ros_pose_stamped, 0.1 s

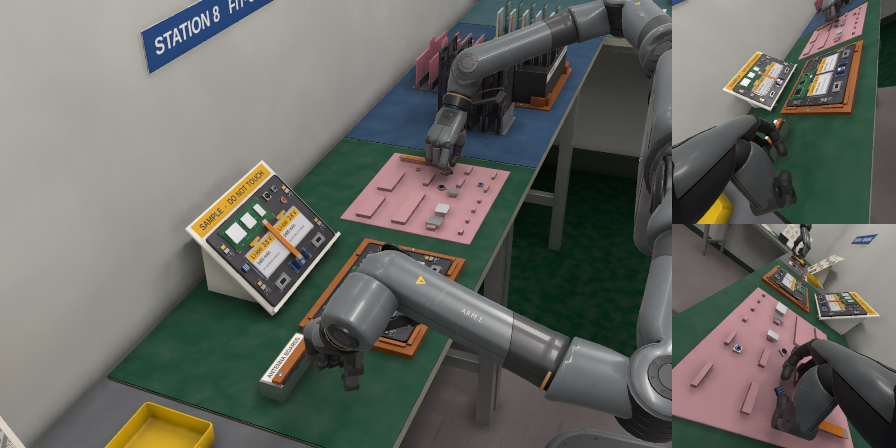R 518 -338 9, 0 -1 -100, 29 96 -1, 9, tips 17 28 107, 26 64 109, 6 44 74, -13 40 67. L 501 428 76, 0 -1 -100, -70 71 0, 9, tips 17 -28 107, 26 -64 109, 6 -44 74, -13 -40 66. Base. Camera 184 1219 869, 31 -79 -53, -94 -34 -5
right_pose: {position: {x: 0.5177, y: -0.3378, z: 0.0093}, orientation: {x: -0.147, y: -0.989, z: 0.003, w: 0.000}}
right_gripper: {position: 0.0091}
right_thumb: {thumb_x: 0.0175, thumb_y: 0.0284, thumb_z: 0.1072}
right_index: {index_x: 0.0255, index_y: 0.0643, index_z: 0.1086}
right_middle: {middle_x: 0.0056, middle_y: 0.0437, middle_z: 0.0744}
right_ring: {ring_x: -0.0131, ring_y: 0.0403, ring_z: 0.0667}
left_pose: {position: {x: 0.5008, y: 0.4278, z: 0.0763}, orientation: {x: 0.378, y: -0.926, z: 0.003, w: 0.002}}
left_gripper: {position: 0.0092}
left_thumb: {thumb_x: 0.0173, thumb_y: -0.0282, thumb_z: 0.1075}
left_index: {index_x: 0.0255, index_y: -0.0643, index_z: 0.1089}
left_middle: {middle_x: 0.0056, middle_y: -0.0437, middle_z: 0.0744}
left_ring: {ring_x: -0.0131, ring_y: -0.0405, ring_z: 0.0664}
base: {forward: 0.0000, left: 0.0000, turn_left: 0.000}

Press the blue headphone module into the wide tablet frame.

right_pose: {position: {x: 0.5177, y: -0.3378, z: 0.0043}, orientation: {x: -0.147, y: -0.989, z: 0.003, w: 0.000}}
right_thumb: {thumb_x: 0.0175, thumb_y: 0.0283, thumb_z: 0.1072}
right_index: {index_x: 0.0253, index_y: 0.0645, index_z: 0.1087}
right_middle: {middle_x: 0.0056, middle_y: 0.0437, middle_z: 0.0746}
right_ring: {ring_x: -0.0133, ring_y: 0.0402, ring_z: 0.0661}
left_pose: {position: {x: 0.5008, y: 0.4279, z: 0.0758}, orientation: {x: 0.378, y: -0.926, z: 0.003, w: 0.002}}
left_gripper: {position: 0.0097}
left_thumb: {thumb_x: 0.0174, thumb_y: -0.0283, thumb_z: 0.1075}
left_index: {index_x: 0.0259, index_y: -0.0643, index_z: 0.1089}
left_middle: {middle_x: 0.0056, middle_y: -0.0437, middle_z: 0.0745}
left_ring: {ring_x: -0.0132, ring_y: -0.0405, ring_z: 0.0665}
